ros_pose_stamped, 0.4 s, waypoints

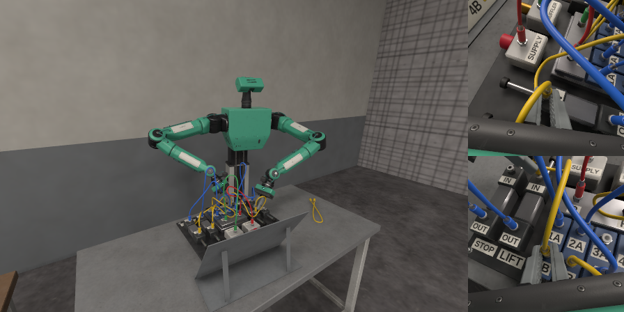R 452 -251 86, 45 44 -78, 71 -71 0, 13. L 570 -128 87, 29 -57 -77, -90 -44 -1, 12. Base. Camera 1556 -603 706, -91 31 -29, 32 95 1
right_pose: {position: {x: 0.4521, y: -0.2509, z: 0.0858}, orientation: {x: -0.871, y: -0.360, z: -0.309, w: 0.127}}
right_gripper: {position: 0.0127}
left_pose: {position: {x: 0.5704, y: -0.1284, z: 0.0872}, orientation: {x: 0.799, y: -0.497, z: 0.290, w: 0.177}}
left_gripper: {position: 0.0123}
base: {forward: 0.0000, left: 0.0000, turn_left: 0.000}

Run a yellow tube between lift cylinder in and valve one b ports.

right_pose: {position: {x: 0.4519, y: -0.2499, z: 0.0734}, orientation: {x: -0.872, y: -0.360, z: -0.307, w: 0.129}}
right_gripper: {position: 0.0004}
left_pose: {position: {x: 0.5705, y: -0.1287, z: 0.0746}, orientation: {x: 0.800, y: -0.497, z: 0.287, w: 0.176}}
left_gripper: {position: 0.0000}
base: {forward: -0.0001, left: 0.0001, turn_left: 0.000}
